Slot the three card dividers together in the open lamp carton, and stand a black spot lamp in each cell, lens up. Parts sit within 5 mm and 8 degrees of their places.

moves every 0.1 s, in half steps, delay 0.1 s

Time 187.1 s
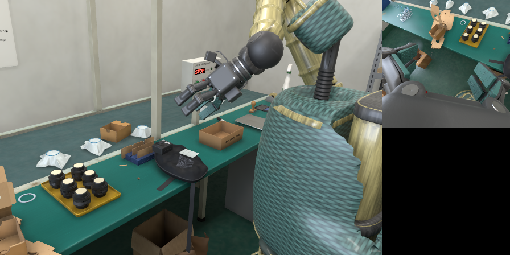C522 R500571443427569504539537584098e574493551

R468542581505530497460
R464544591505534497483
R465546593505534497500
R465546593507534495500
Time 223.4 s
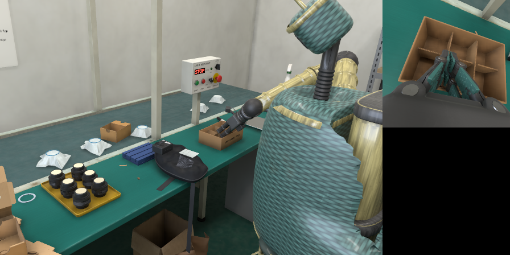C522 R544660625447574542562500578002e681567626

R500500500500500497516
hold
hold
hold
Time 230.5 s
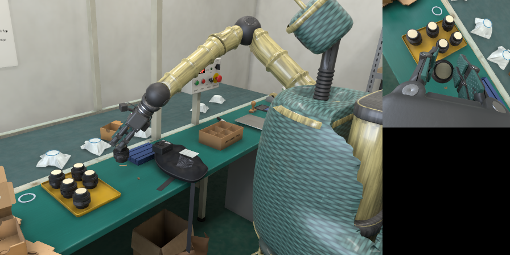C522 R439628520438578496493500600042e557532591

R575482575
R576486577
R578490575
R578494575499498499500
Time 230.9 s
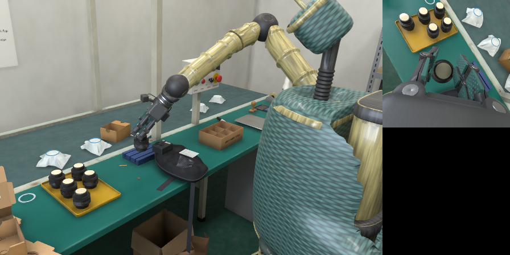C522 R458624539438578496493500600042e583529606

R575498575
R576502577
R578502575501500499500
R578502575
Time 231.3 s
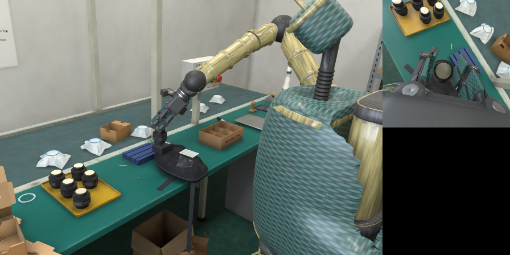C522 R474624556438578495492500600042e605531616

R576502577
R578502578
R576502577500498497500
R576500577
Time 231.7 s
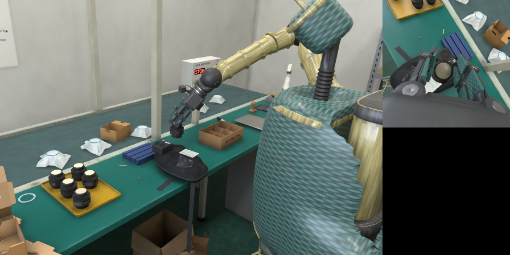C522 R491624573438579495492500600042e629536623

R578502575
R578502575500500500500
R576502577
R575502575
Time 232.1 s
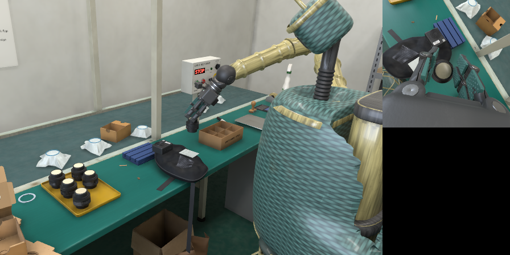C522 R506624588438578495491500600042e648543625

R576504574501498499500
R578508575
R576512577
R575514575499500499500
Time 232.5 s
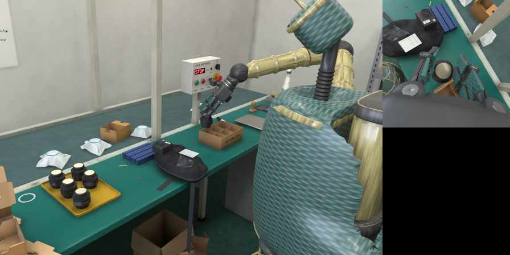C522 R522625604438578494490499600042e672556625

R575518575
R576522574
R575526575501500499500
R573526574
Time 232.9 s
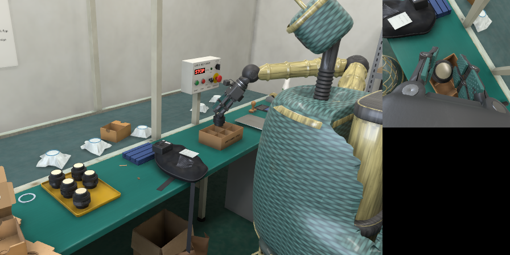C522 R541629623438578494490500599042e696574621

R572528573
R570528568
R566526564500498497500
R549518550
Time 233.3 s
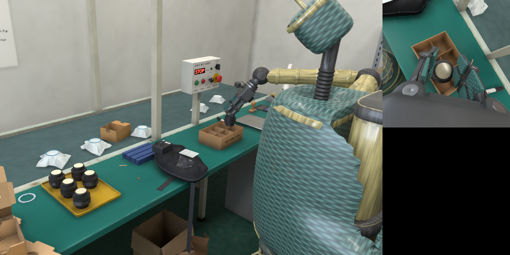C522 R556635639438578493489500599042e709587615

R531512531
R515506513
hold
R500500500
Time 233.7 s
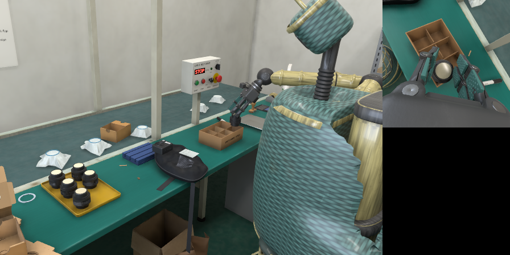C522 R560636643439579493489500599042e711590614

R500500500
R500500500
R497506500
R496514499
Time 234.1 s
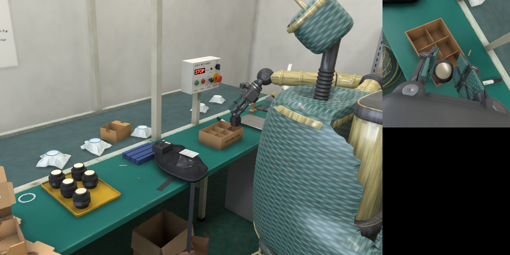C522 R560637643439579493489500599042e711590614

R497526500
R499538499
R500544500
R500546500
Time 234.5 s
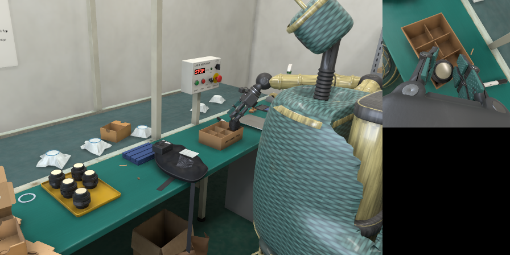C522 R560644643439579493489500599042e711590614

R501542499
R500536497
R500528497
R500520500
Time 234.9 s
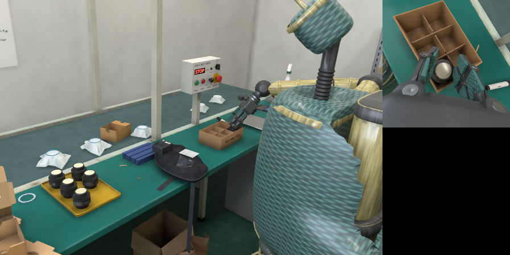C522 R560654643439579493489500599042e710591615

R500510500
hold
hold
R499500499500500500510
R499500499500500500506
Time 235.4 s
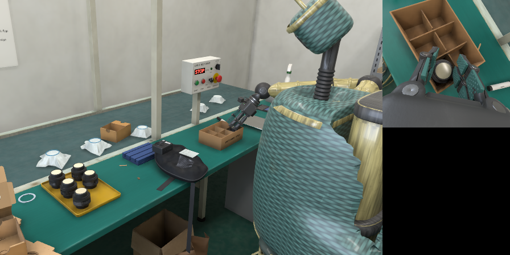C522 R560655643439579493489500599042e710592615

hold
hold
hold
hold
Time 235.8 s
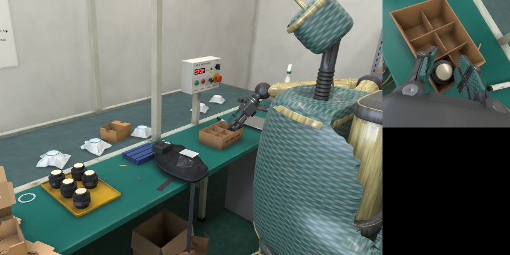C522 R560655643439579493489500599048e710591615

hold
hold
R499498499
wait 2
R500498497
hold
R499496499
R499476499
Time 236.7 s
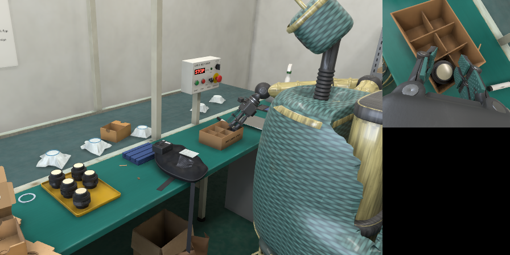C522 R560655643439579493489500599048e710591615

R494452495500502500514
R472444477500504500500
R445452456501508501500
R427466440501510501500e452456527
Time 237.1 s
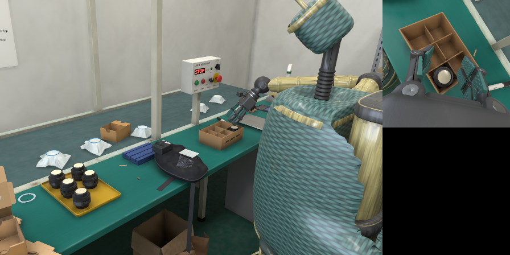C522 R556645640439579495491500600062e709589615

R421476432500512500500
R421482432499512501500
R418482432500512503500
R418482432500512503500
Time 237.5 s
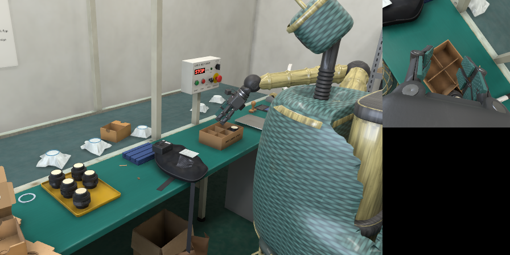C522 R536640623438578501502500600062e691573623

R418484432500512503500
R420488431500510503500e399444522
R420490431500510503500e393452520
R418494432500512503500e388454517
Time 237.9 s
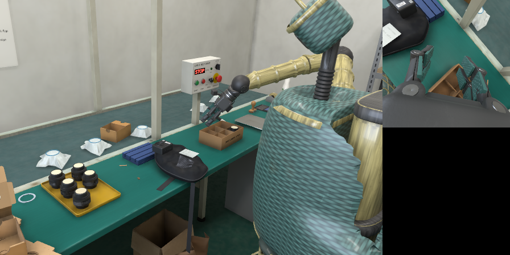C522 R521637610437577506509500600062e674562627

R418496432500512503500e382462515
R417498431501512501500e379468512
R418500432501512501500
R420500434500512503500
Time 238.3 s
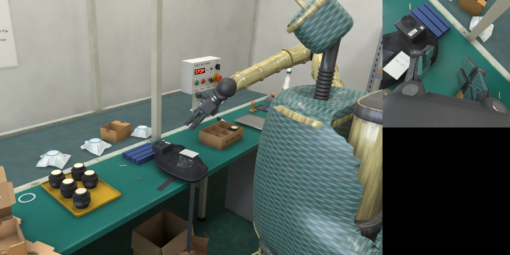C522 R503637595437577512518499598062e648553630

R418498432500512503500
R418498429500512503500
R418498429500510503500
R420500434500510503500
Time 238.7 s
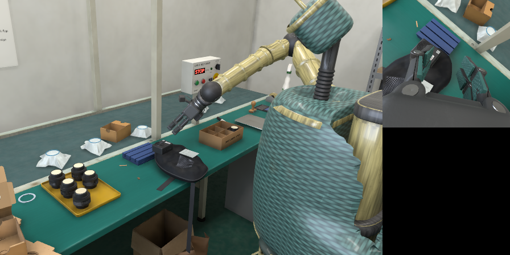C522 R483637578438576519529500596062e613547627

R420500434501512501500
R418498432501512501500e378496463
R418498429500512503500
R420500431500512503500
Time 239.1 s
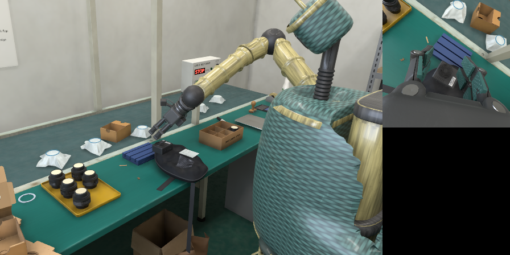C522 R465637562439575525537500593062e586546619

R421502432501512501500
R420504431501510501500
R420506431500510503500
R420508434500512503500
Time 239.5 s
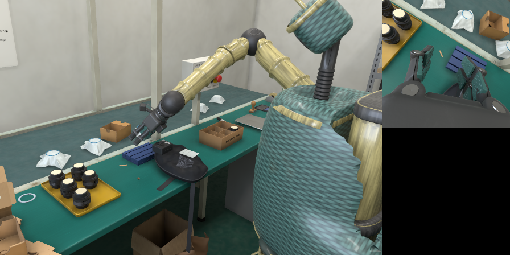C522 R450638549441575529544500590062e568545609

R420512434501512501500
R421516432501512501500
R423518433502512504500
R421518435502512504500
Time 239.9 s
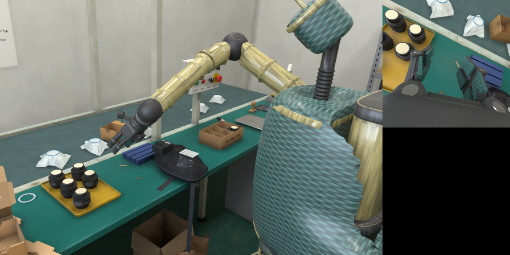C522 R430641532444574536554500584062e541550589

R421520435501510501500
R426520436501510501500
R432518441500510503500
R447514458500506503500
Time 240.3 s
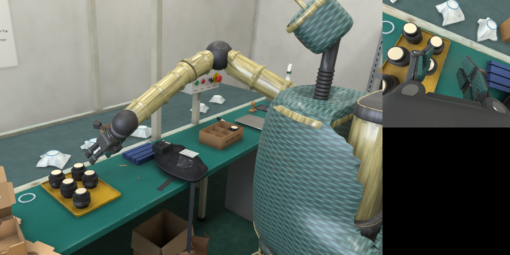C522 R415645519446574541560500580062e529556575

R466508475501504501500
R485502489
hold
hold
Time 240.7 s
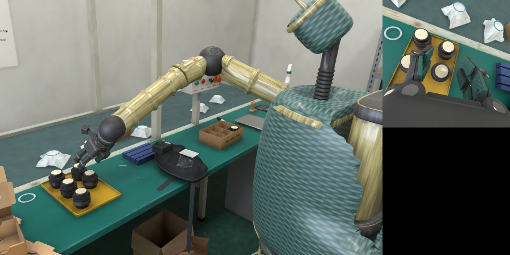C522 R409647514447573543563500578062e522560566

hold
R500500500
hold
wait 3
R500520500
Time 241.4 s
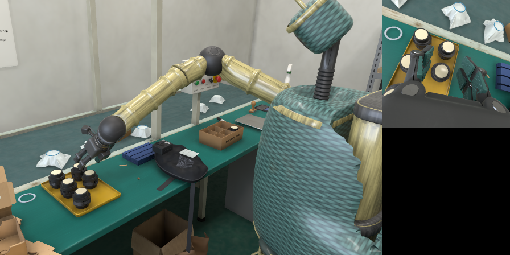C522 R409647514447573543562500578062e522560566

R500538500
R499542499
R500530500
R503516500
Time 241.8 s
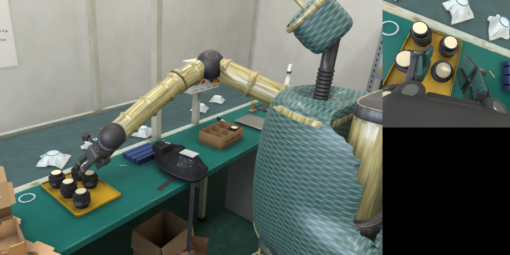C522 R409655514447573543562500578062e520565565

hold
R500500500
R500500500500500500470
hold
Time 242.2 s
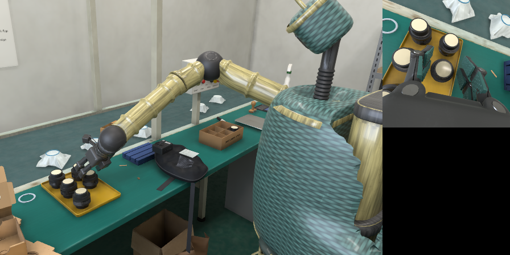C522 R409656514447573543562500578062e520565565

hold
hold
hold
hold
R500476500
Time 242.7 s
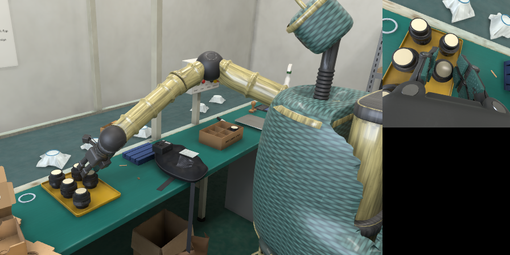C522 R409656514447573543562500578042e520565565

R500448500
R501422501
R506410505
R527420524500504500500
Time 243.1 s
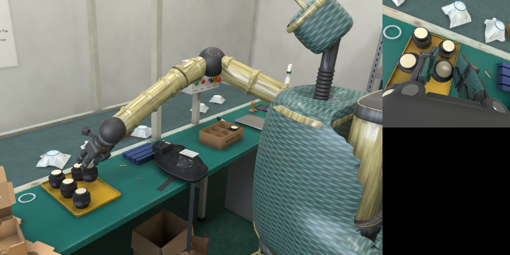C522 R409643514447573543562500578042e524557567

R546438547500508500500
R563458565500512500500
R570472571500512500500
R575478572500512500500
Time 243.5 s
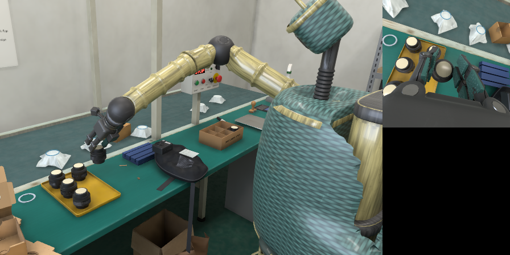C522 R420631525449573546567500574042e535548578

R575480572500514500500
R575480575501514499500
R575480575500514497500
R576484574500514497500
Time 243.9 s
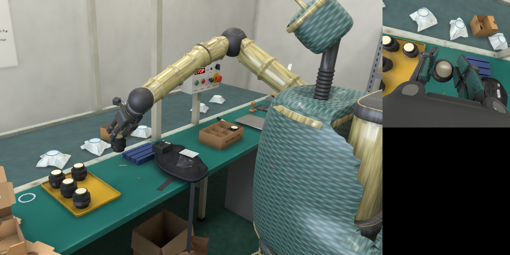C522 R434627539453573550573500569042e545543587

R578488575501514499500
R575492575500512500500
R575496575500512500500
R578498575500514497500
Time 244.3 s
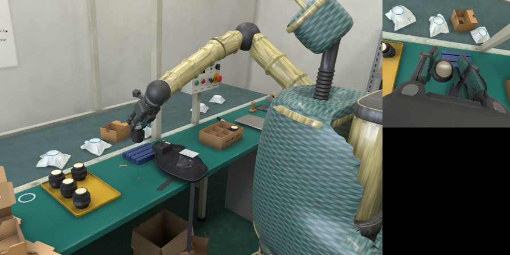C522 R453624558458573554579501561042e564538601

R578500575500514497500
R578500575500514500500
R578502575500512500500
R575502575501512499500
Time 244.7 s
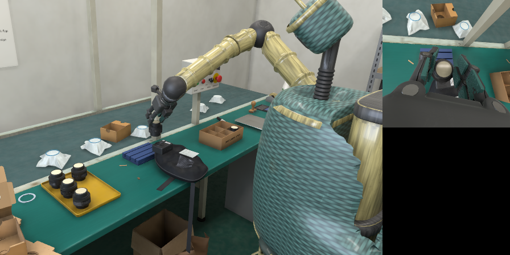C522 R470624575463573558585501553042e582536611

R575500575501514499500
R576498574500514500500e583508537
R576500574500512500500
R576502574500512497500
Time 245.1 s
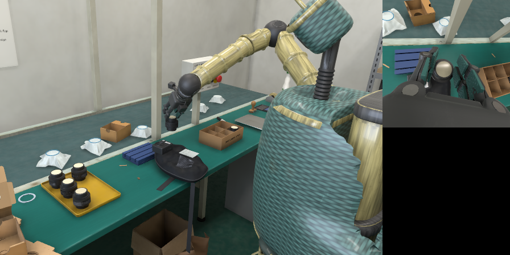C522 R486623592469573561589501545042e600538619

R575500572500514497500
R575500572500514500500
R575502572500512500500
R576506574501512499500
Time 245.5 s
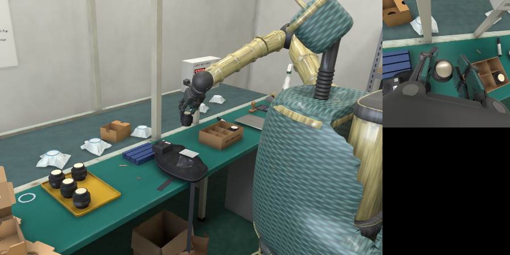C522 R501624606474573563593500537042e615539623

R576508574501512499500e587526517
R575512572500512500500
R575516572500514500500
R575520572501514499500
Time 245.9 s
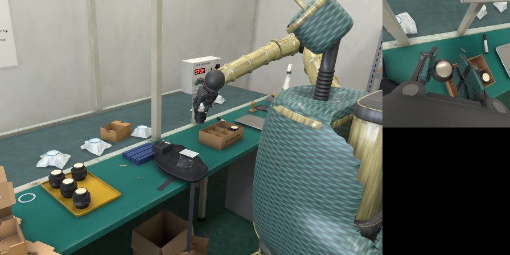C522 R519626625481573565596501528042e639546628

R573522571501512499500
R572522570500512500500
R572522570500512500500
R570522566501512499500
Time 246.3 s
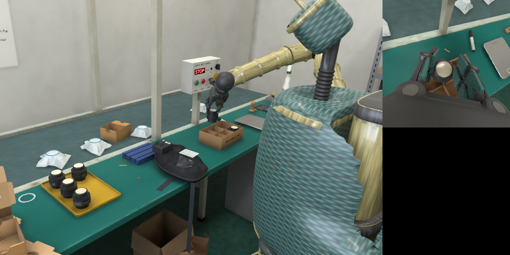C522 R535631642487573567598500519042e657553629

R564520560501512499500e564538501
R549516547500508500500e550532499
R533510532500506500500e534520498
R515502513e514508499
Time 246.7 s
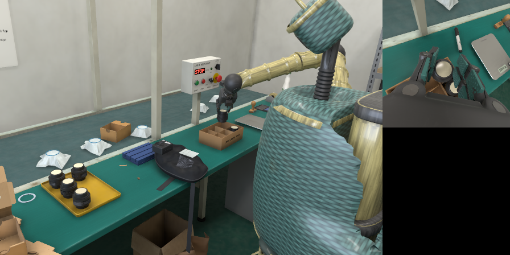C522 R547636653492573567599500512042e666559629

hold
hold
hold
R500508500
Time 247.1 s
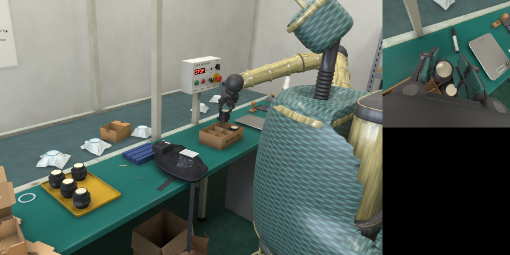C522 R549636655493573568599500511042e668560629

R500520500500498500500
R499530499
R499538499
R499544499
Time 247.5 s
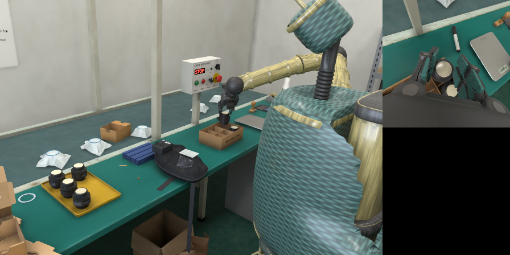C522 R549641655492573568599500511042e667562630

R499546499
R501542499
R501536499
R500528497
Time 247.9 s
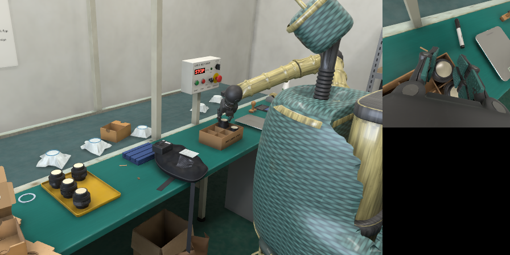C522 R549650655492573568599500511042e665565631

R499520499
hold
R501502499
hold
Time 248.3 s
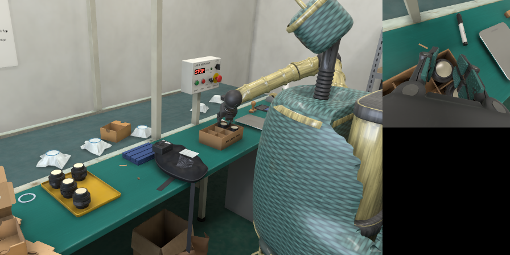C522 R549655655492573568599500512042e664566632

hold
R499498499500500500510
R499498499500500500505
hold
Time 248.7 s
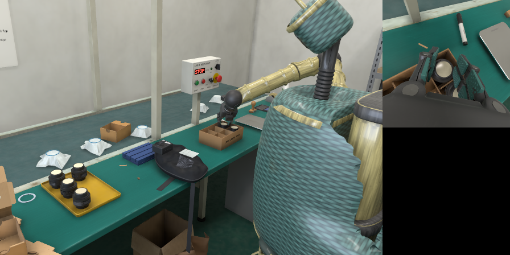C522 R549655655492573567599500512052e664567632

hold
R500500500
hold
hold
R499474499
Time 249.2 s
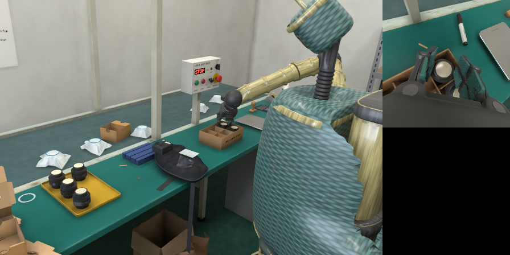C522 R549655655492573567599500512048e664567632

R494450495500498500514
R470444476500492500500
R445452456500486500500
R425466443501482499500
